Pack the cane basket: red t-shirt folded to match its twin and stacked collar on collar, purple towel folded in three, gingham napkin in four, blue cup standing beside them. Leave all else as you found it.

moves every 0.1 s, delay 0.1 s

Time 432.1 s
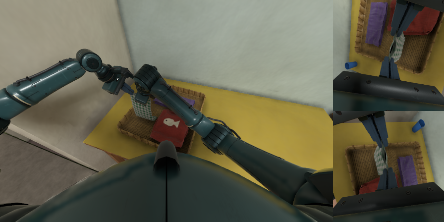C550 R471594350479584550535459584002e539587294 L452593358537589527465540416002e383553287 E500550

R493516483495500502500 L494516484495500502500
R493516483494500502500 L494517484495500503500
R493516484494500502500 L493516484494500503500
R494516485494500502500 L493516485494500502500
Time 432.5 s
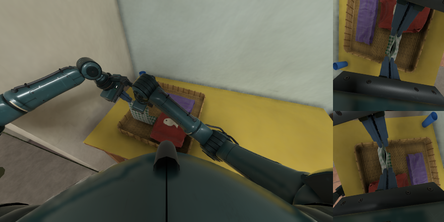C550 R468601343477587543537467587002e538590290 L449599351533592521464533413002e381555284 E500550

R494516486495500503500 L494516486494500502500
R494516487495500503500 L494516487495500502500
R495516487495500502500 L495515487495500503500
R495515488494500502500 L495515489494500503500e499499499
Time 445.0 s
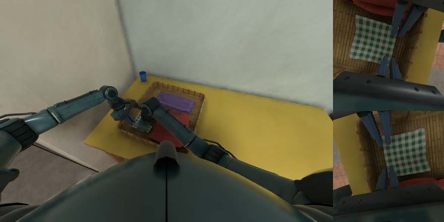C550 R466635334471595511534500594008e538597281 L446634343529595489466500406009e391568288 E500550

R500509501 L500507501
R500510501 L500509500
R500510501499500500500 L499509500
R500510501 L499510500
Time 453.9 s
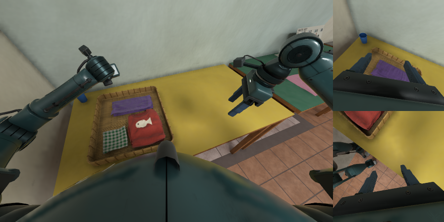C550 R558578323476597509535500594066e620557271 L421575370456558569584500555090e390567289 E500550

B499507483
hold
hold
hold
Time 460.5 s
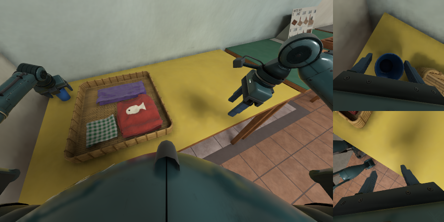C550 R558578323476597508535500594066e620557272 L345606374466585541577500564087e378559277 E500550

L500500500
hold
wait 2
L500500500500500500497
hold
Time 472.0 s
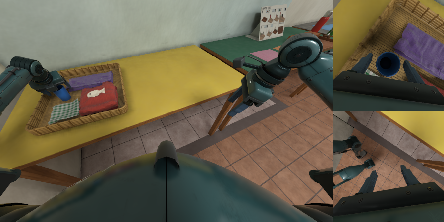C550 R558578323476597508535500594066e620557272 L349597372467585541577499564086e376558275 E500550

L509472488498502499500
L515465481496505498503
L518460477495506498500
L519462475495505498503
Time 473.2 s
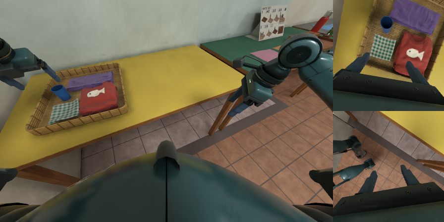C550 R558578323476597508535500594066e620557272 L376563339484595528589502545102e366544259 E500550

L531481463493507496500
L530482463492507496503
L527484468493507497500e498490497
Re500501500 L524485472494506497500e498483493
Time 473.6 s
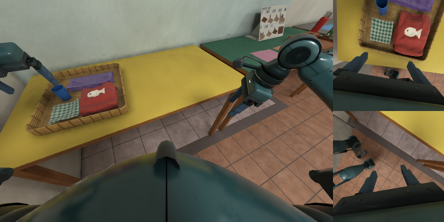C550 R558579323476597508535500594066e620557272 L390555324491598520594501535110e365541256 E500550

Re500502500 L520488476495505497500e498482492
L511493486e500490495
Le500497499
hold
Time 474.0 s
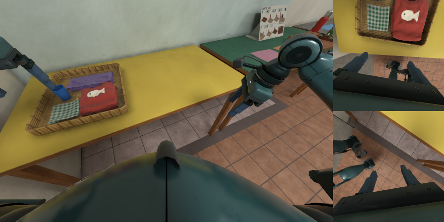C550 R558578323476597508535500594066e620558272 L398550314496599514596500528110e364534254 E500550

hold
hold
hold
hold
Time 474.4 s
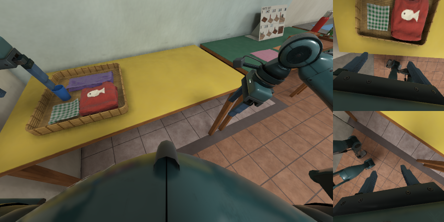C550 R558578323476597508535500594066e620558272 L398550314496599514596500528110e364534254 E500550

hold
hold
hold
hold
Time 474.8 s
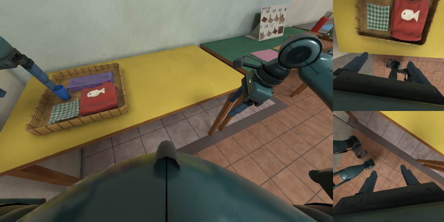C550 R558578323476597508535500594066e620558272 L398550314496599514596500528110e364534254 E500550

hold
hold
hold
hold
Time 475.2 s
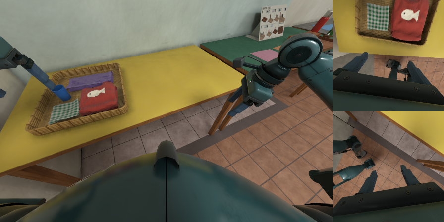C550 R558578323476597508535500594066e620558272 L398550314496599514596500528110e364534254 E500550

done
